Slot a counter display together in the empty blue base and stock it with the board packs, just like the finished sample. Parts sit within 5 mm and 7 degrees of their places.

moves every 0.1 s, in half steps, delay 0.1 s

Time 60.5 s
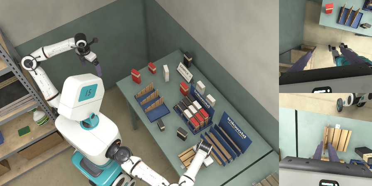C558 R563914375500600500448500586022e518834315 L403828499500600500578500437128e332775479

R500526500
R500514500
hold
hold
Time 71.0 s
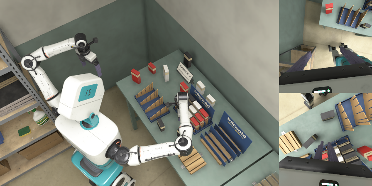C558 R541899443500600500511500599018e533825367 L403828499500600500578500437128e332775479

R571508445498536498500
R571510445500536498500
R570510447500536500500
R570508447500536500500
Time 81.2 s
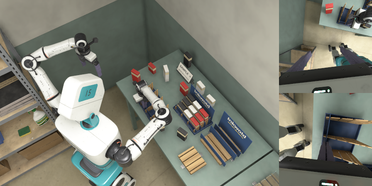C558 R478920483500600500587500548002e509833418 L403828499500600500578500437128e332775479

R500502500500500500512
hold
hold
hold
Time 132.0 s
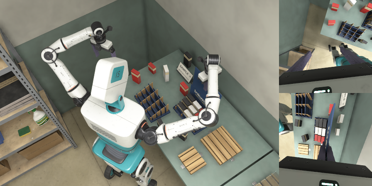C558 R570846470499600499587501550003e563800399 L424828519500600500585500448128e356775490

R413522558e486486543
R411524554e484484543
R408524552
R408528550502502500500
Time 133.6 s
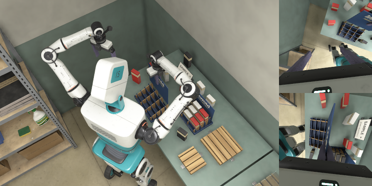C558 R504870499500600500587500549003e545798436 L424828519500600500585500448128e356775490

hold
hold
R500498500500502500500
hold
hold
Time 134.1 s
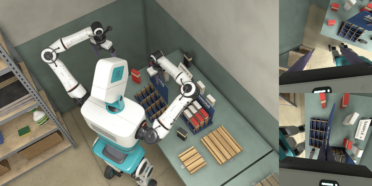C558 R504869499500600500588500548003e545798436 L424828519500600500585500448128e356775490

hold
R500518498
R500536498
R500546498
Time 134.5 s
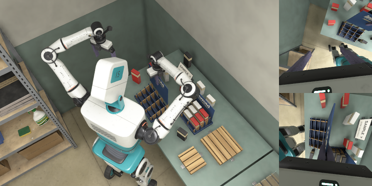C558 R504873498500600500588500548003e546800436 L424828519500600500585500448128e356775490

R500546498
R500540498
R500530500
R500526500
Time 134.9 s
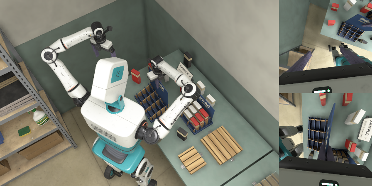C558 R504882498500600500588500548003e547803438 L424828519500600500585500448128e356775490

R500526500
R500528500
R500530500
R500534500
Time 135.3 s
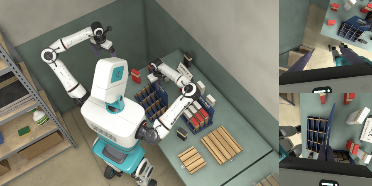C558 R504888498500600500588500548003e547806439 L424828519500600500585500448128e356775490

R500534500e498508506
R500528498
R500522500
R500520500
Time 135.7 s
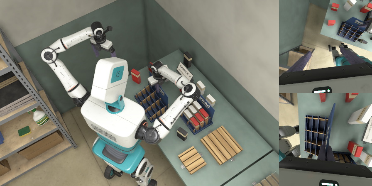C558 R504895498500600500588500548003e547808440 L424828519500600500585500448128e356775490

R500520500
R500520500
R500518500
R500510500
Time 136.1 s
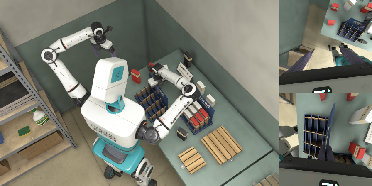C558 R504899498500600500588500548003e547810441 L424828519500600500585500448128e356775490

hold
hold
R500500500500500500511
hold
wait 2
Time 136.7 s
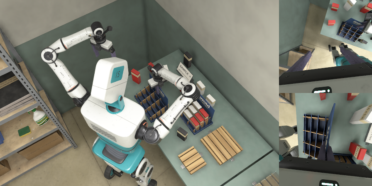C558 R504900498500600500588500548010e547811441 L424828519500600500585500448128e356775490

hold
hold
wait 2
R500484500500500500530
R500464500
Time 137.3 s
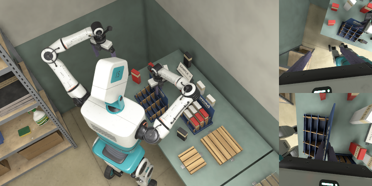C558 R504898498500600500588500548014e547810441 L424828519500600500585500448128e356775490

R500440500
R500422500
R500412500
R504416498
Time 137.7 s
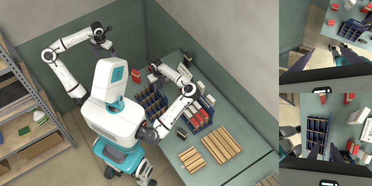C558 R504883498500600500588500548044e547803438 L424828519500600500585500448128e356775490

R520434497
R540454496500498500500
R570470493500496500500e522492465
R594478487498496500500
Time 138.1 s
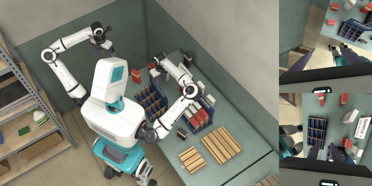C558 R513871497500600500587500549044e550800432 L424828519500600500585500448128e356775490

R603484487498496500500
R605490487500496500500
R605492487500496500500
R607494487500496498500
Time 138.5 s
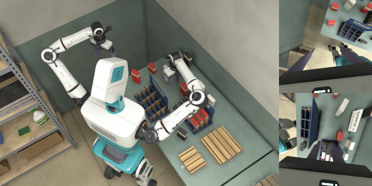C558 R536868495499600500585501552044e557803422 L424828519500600500585500448128e356775490

R607498487500496498500
R605502487e517510475
R605506487500496498500e513510481
R605510487500496498500e511514487
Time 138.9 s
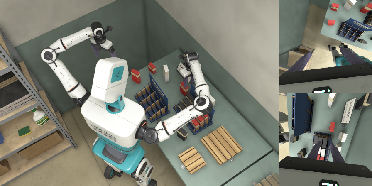C558 R559868492500600500584500554044e561806417 L424828519500600500585500448128e356775490

R603518487500496500500
R601524487500496500500
R600536487500496498500
R592548490
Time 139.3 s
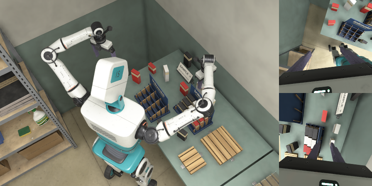C558 R581874489499600500582501557044e563811417 L424828519500600500585500448128e356775490

R574564492500498498500
R556578493
R532590496500498498500
R512592499
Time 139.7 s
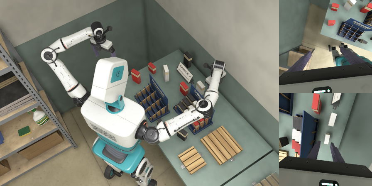C558 R594890488499600499581501558044e564820419 L424828519500600500585500448128e356775490

R502574500
R500550500
R500524502
hold
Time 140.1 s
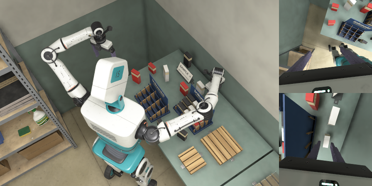C558 R594902488500600499581501558044e565825420 L424828519500600500585500448128e356775490

hold
R498498500
hold
hold
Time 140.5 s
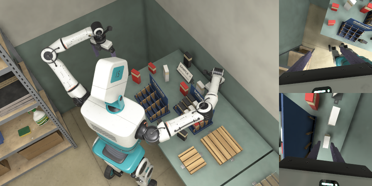C558 R594902488500600500581500558044e565825419 L424828519500600500585500448128e356775490

R504512502502504500500
R506528502502506500500
R506538502
R502542502
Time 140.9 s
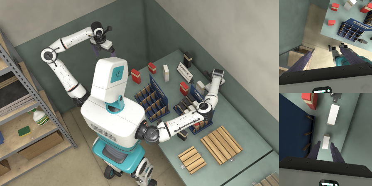C558 R595907488500600500583500556044e565828420 L424828519500600500585500448128e356775490

R500536502
R500526500
R500512500
hold
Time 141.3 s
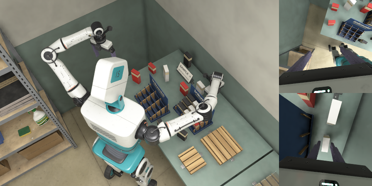C558 R595913488500600500583500556044e565831421 L424828519500600500585500448128e356775490

hold
R500500500500502500460
R500500500500502500460
R500500500500500500460
R500500500500498500466
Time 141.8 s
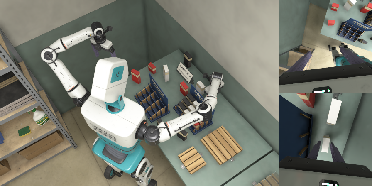C558 R595913488500600500583500555027e565831421 L424828519500600500585500448128e356775490

hold
hold
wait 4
R500482500e500486502
R500462500e500476498
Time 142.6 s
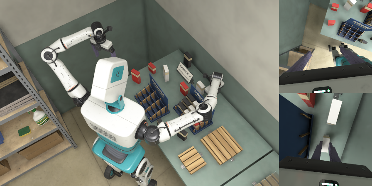C558 R595913488500600500583500556027e565830421 L424828519500600500585500448128e356775490

R500432500e500464496
R500412498
R496396500500502500500
R494392498
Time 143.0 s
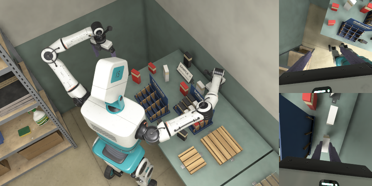C558 R595897488500600501583500556027e564821419 L424828519500600500585500448128e356775490

R488390495500502500500
R478392491500504500500
R465398486500508500500
R453404482498510502500
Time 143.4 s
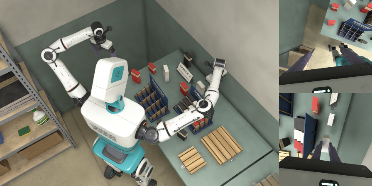C558 R591873487501600501584499553027e563811415 L424828519500600500585500448128e356775490

R437420475498512502500
R420438470500516500500
R408464464500518500500e503472446
R400490461498520502500e504482450
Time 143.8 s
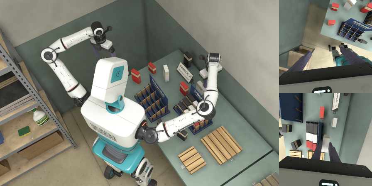C558 R576857481501600501590498544027e564803406 L424828519500600500585500448128e356775490

R398514461498520502500e506496456
R400528461500520502500e506502462
R402540463500520504500
R404546463498520504500
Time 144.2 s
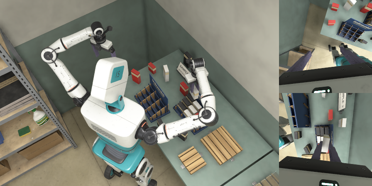C558 R555860472502600501595498530027e565803397 L424828519500600500585500448128e356775490

R406550464498518502500
R406552464500518502500
R408554464500518502500e500500500
R408554464500518502500e496494510
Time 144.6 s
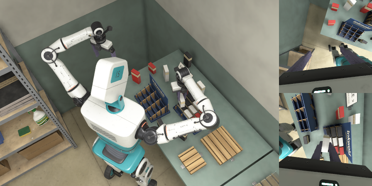C558 R535871464501600501599498517027e565804395 L424828519500600500585500448128e356775490

R406552464500518502500e495492520
R410546466500518502500e493492528
R431534473498514502500e493492528
R455524482498510502500e495494522
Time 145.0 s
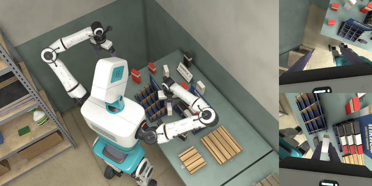C558 R516882456502600501600498504027e564802401 L424828519500600500585500448128e356775490

R478512491
R492504498
hold
hold
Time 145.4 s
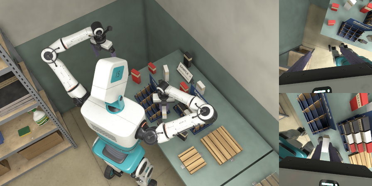C558 R512884455501600500600499500027e563801403 L424828519500600500585500448128e356775490

hold
B500500508
B500500521
L498500500 B500500536
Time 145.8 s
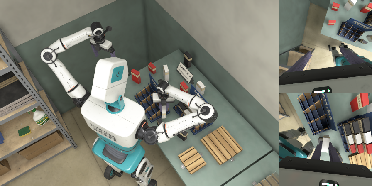C558 R511884457501600500600499503027e564801406 L421828519500600500587500450128e354775488

R498498502 B500500549
B500500559
L498500500 B500500567
B500500571
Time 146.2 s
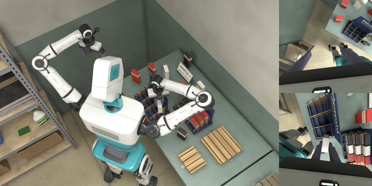C558 R501884469501600500598499520027e562801428 L402828515500600500594500466128e341775473

R498500500 B500500572
B500500570
R500500500 B500500564
B500500555
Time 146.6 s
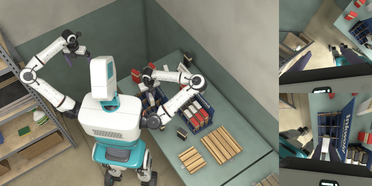C558 R487884482501600500591499540027e555801455 L381828505500600500599500486128e330775451

B500500544
B500500531
R502500500500500502500 B500500516
L502500502
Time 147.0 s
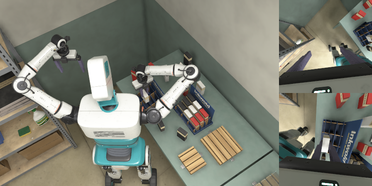C558 R480884486501600500587499549027e551801466 L371828499500600500600500496128e327775441

hold
L502500500
hold
R500498498
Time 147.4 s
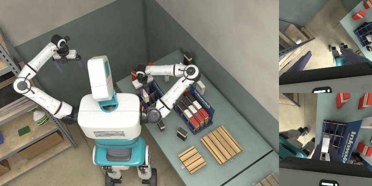C558 R480884486500600500587500549027e551802466 L372828500500600500600500496128e327775441

hold
hold
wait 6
R502510500
R506520498500502500500
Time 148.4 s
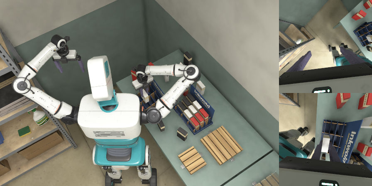C558 R480884486500600501587500549027e551802466 L372828500500600500600500496128e327775441

R508524498
R506522498
R504514498
hold
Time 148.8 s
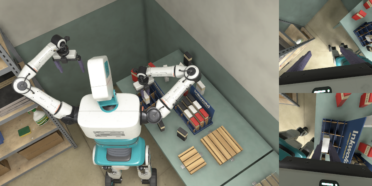C558 R482889486500600500587500548027e552804466 L372828500500600500600500496128e327775441

hold
hold
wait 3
R498516502
R498532502
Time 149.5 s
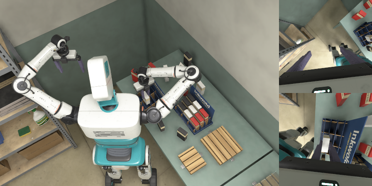C558 R482889486500600501587500548027e552805467 L372828500500600500600500496128e327775441

R498538500
R500536500
R502536500
R502536500
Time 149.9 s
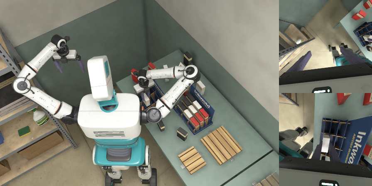C558 R482898486500600500587500548027e551809470 L372828500500600500600500496128e327775441

R500536500e496508510
R500538500
R500538500
R500538500
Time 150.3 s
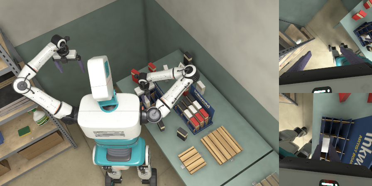C558 R482906486500600500587500548027e550812472 L372828500500600500600500496128e327775441

R500528500
R500518500
R500508500
hold
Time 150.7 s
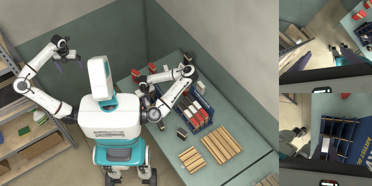C558 R482912486500600500587500548027e550814474 L372828500500600500600500496128e327775441

hold
R500500500500500500510
hold
hold
hold
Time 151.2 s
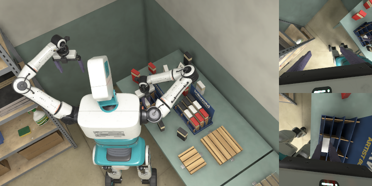C558 R482912486500600501587500548037e550814474 L372828500500600500600500496128e327775441

hold
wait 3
R500484500
R498466500
R496454502
